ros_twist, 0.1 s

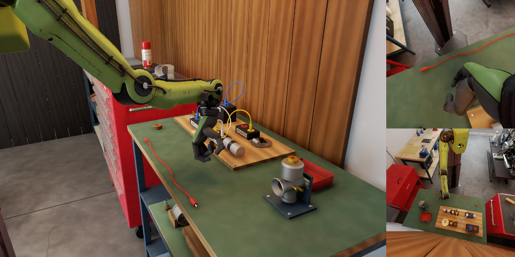R 456 -388 78, -18 -72 -67, -34 68 -65, 11, tips 18 29 106, 17 65 108, 6 44 74, -10 40 66. Base. Camera -235 -836 518, 73 56 -38, 60 -80 -3

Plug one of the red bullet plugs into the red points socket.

twist: {linear: {x: -0.094, y: 0.010, z: -0.039}, angular: {x: 0.35, y: 0.54, z: 0.22}}
gripper: {position: 0.010}
thumb: {thumb_x: 0.000, thumb_y: 0.000, thumb_z: 0.000}
index: {index_x: 0.000, index_y: 0.000, index_z: 0.000}
middle: {middle_x: 0.000, middle_y: 0.000, middle_z: 0.000}
ring: {ring_x: 0.000, ring_y: 0.000, ring_z: 0.000}
cmd_vel: {linear: {x: 0.000, y: 0.000}, angular: {z: 0.00}}
